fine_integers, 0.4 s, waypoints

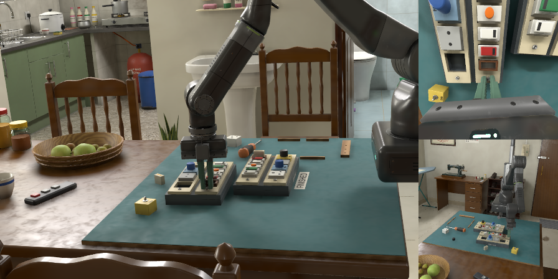R 584 94 64, 0 0 -100, -100 -10 0, 7. Base. Camera 270 1503 573, 20 -94 -26, -98 -19 -7
58416,9372,6406,23247,-21128,-52,734,0,0,0

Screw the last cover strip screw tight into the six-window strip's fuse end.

58484,9219,6216,11596,-29227,37,49,-17,4,-2
